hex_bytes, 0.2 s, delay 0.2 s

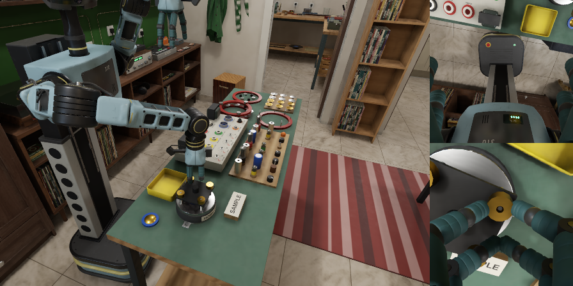R -49 576 643, 0 100 0, -5 0 100, 17, tips 19 -17 130, 19 15 130, -19 4 126, -19 -6 126. L -129 170 852, 0 100 0, -19 0 -98, 112, tips 19 66 131, 19 -66 131, -19 -66 131, -19 66 131. Base. Camera 680, 2 56 83, 100 -3 0

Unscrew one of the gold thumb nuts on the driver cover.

81786A7FF800803253FBA8017F180980082181A8008238178007E3814800800800800800800000800800800800800800800800800800800800800800800
